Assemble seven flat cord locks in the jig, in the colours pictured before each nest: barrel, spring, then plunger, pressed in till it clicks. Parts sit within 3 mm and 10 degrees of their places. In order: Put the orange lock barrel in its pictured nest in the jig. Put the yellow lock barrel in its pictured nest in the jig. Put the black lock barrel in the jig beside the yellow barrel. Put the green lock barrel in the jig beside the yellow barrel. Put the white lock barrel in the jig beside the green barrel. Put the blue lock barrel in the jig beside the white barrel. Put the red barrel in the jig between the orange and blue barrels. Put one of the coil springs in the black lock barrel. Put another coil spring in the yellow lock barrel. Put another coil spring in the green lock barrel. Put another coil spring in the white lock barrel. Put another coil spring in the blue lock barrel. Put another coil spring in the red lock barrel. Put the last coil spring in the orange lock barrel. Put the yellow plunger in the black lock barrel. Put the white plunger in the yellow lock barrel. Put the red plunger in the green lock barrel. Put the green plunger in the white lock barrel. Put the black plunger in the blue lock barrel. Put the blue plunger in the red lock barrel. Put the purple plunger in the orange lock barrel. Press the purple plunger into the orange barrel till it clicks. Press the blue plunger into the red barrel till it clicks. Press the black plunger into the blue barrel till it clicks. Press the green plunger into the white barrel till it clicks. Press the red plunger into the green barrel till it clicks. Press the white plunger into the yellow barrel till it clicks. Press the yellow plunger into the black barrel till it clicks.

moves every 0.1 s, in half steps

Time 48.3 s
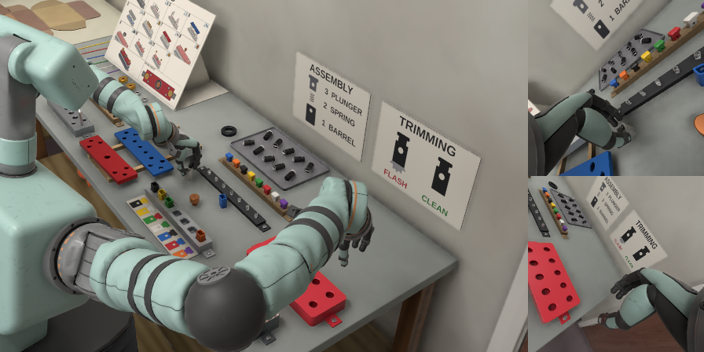C537 R544685443500600500556500583037t513514605i518565605m503564606e493630361 L460725557500600500437500422020t513476605i517443605m503445606e379658568

L497506500t500495500i500505500m500507499
L497502500t500494500i500506500m500507499
Lt500494500i500506500m500506500
Lt500500499i500506500m500501500
Lt500495498i500502499m500502499
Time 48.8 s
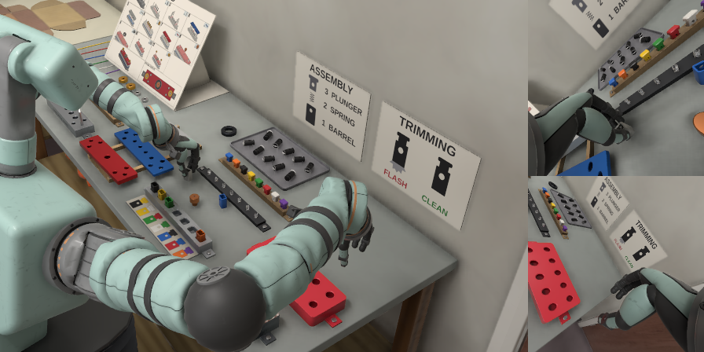C537 R544685443500600500556500583037t513514605i518565605m503564606e493630361 L460726557500600500437500422012t513474605i518449606m503450606e379659568

Lt500490497i500504498m500503498
L497496500t501485496i500505498m500504498
L499484498i500506498
L498470497i500507498m501505498
L496454485500504500500t500488496
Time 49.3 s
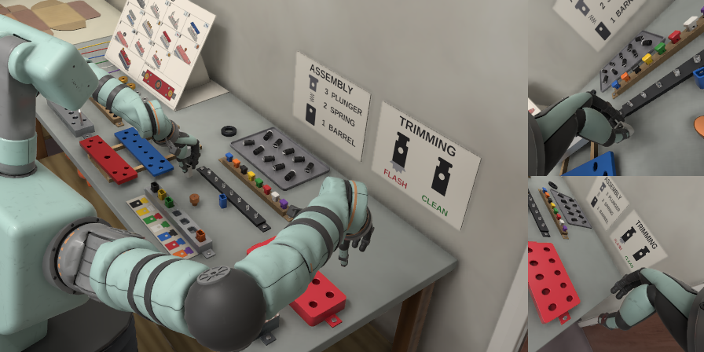C537 R544685443500600500556500583037t513514605i518565605m503564606e493630361 L460722556500600500437500423010t513472605i518449606m503450606e379657568

L496442471501508502500
L494448445501512502500e512464493
L493462420500516500500e521468492
L494480408500518500500
L493492403498518501500
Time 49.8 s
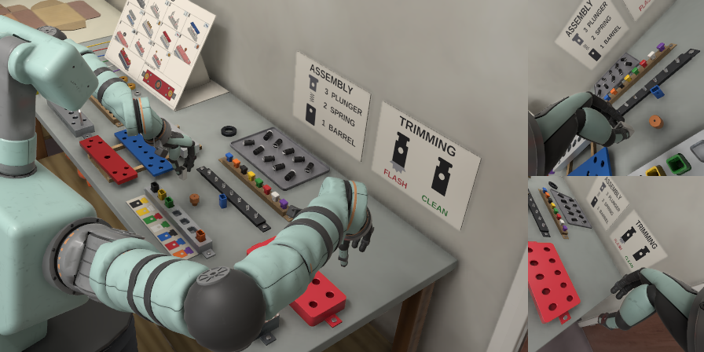C537 R544685443500600500556500583037t513514605i518565605m503564606e493630361 L459712539500600501428501431010t513472605i518449606m504450606e383649566

L493496406498516501500
L492500412499516498500
L494510428499512498500
L495518446498508501500
L496522471
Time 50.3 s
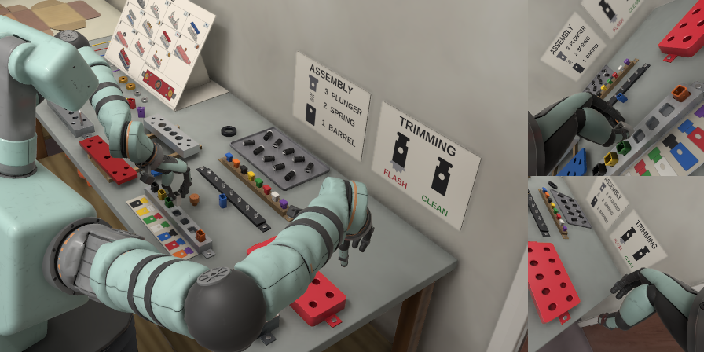C537 R544685443500600500556500583037t513514605i518565605m503564606e493630361 L458715517500600500419500441010t513472605i518449606m504450606e396649562

L496524491
L497516500
L497506500
L497502500
hold
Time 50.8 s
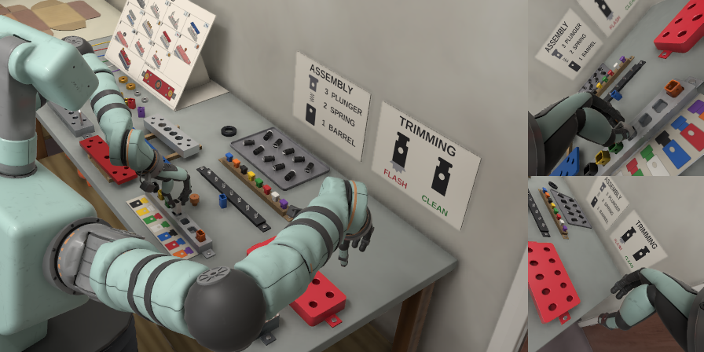C537 R544685443500600500556500583037t513514605i518565605m503564606e493630361 L458719517499600500419499441010t513472605i518449606m504450606e398652562

Lt501488496i499507497m500506497
hold
hold
L494500499503508498500
L494504499506516495500
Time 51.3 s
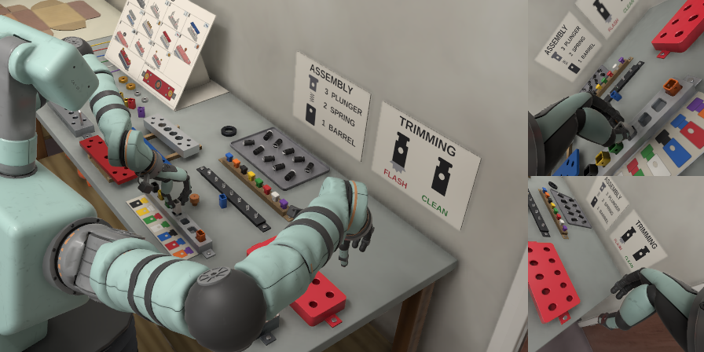C537 R544685443500600500556500583037t513514605i518565605m503564606e493630361 L457719517500600501418501443010t514472605i518449605m504450605e397653562

L494508499
L496510498
L497510500
L497510500
L497506500
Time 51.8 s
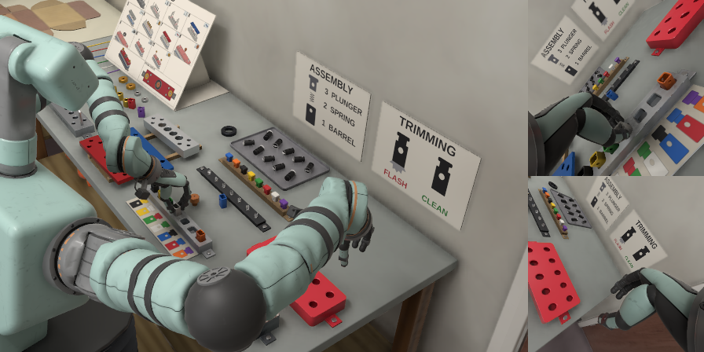C537 R544685443500600500556500583037t513514605i518565605m503564606e493630361 L457723517501600503415503447010t514472605i518449605m504450605e397656562

L497502500
hold
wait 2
Lt500494498i500503499m500503499
L498498501t501500500i500501500m500501500
Lt500501500i500499500m500499500
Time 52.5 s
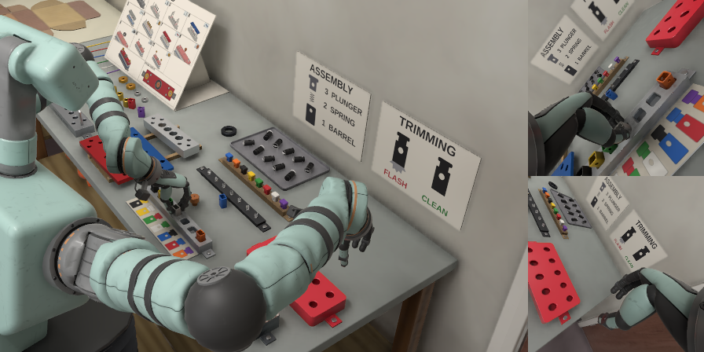C537 R544685443500600500556500583037t513514605i518565605m503564606e493630361 L457723517501600503415503447011t514473605i518449605m504450606e397657562

L497498500t500501500i500498500m500498500
Lt500502500i500497500m500497500
L497496500t500502500i500497500m500497500
L497486500t499508500i500492500m500491500
L500476500500502500500t499510499i500490500m500489499
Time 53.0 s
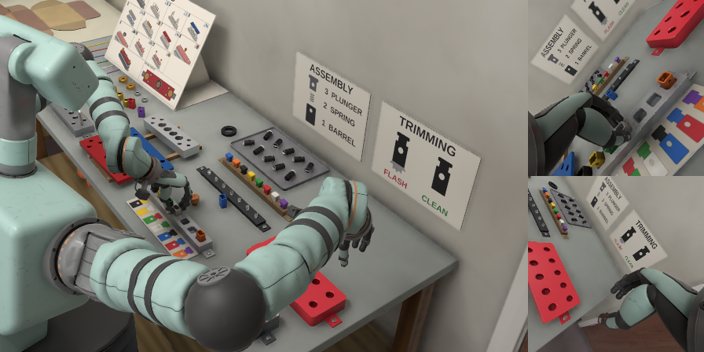C537 R544685443500600500556500583037t513514605i518565605m503564606e493630361 L457722517501600503415503447019t514477605i518444605m504446606e397656562

L513468508500504500500i500492500
L530464517497506500500i500496500m500495500
L551472529497508500500t500502500
L567486537498510501500
L570496538498510501500
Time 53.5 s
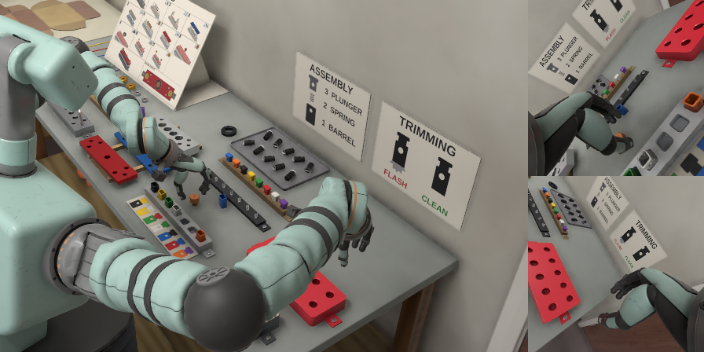C537 R544685443500600500556500583037t513514605i518565605m503564606e493630361 L468716523500600501412501452036t513485604i518437605m504436605e396654563

L565498537497510500500
L554504532499508498500
L543510525499506498500
L525514514499504498500
L510516507
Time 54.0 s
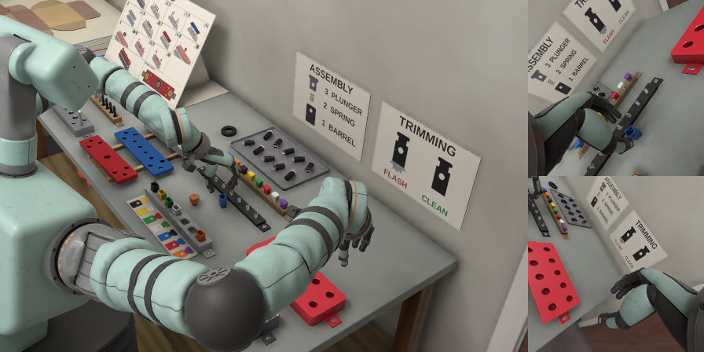C537 R544685443500600500556500583037t513514605i518565605m503564606e493630361 L482718530500600499409499458036t513485604i518437605m504436605e399658561

L502512503
L500506500
L497502500
hold
hold
hold
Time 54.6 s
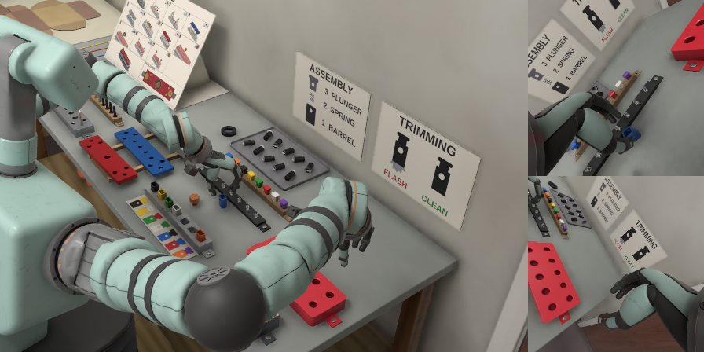C537 R544685443500600500556500583037t513514605i518565605m503564606e493630361 L483720531500600499409500458036t513485604i518437605m504436605e400660561

hold
L496506498t500494500i500505500m500505500
L495516496503500500500
L496518498m500506500
L497516500t500496500i500505500m500506500
